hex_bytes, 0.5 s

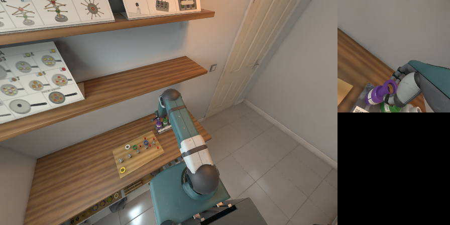R -104 884 670, 0 100 0, -35 0 94, 38, tips 15 19 124, 22 72 125, 4 72 126. Base. Camera 1059, 0 76 65, 100 0 0

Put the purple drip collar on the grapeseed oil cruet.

8057F5923800800800C24800800800800800800800800800800800800
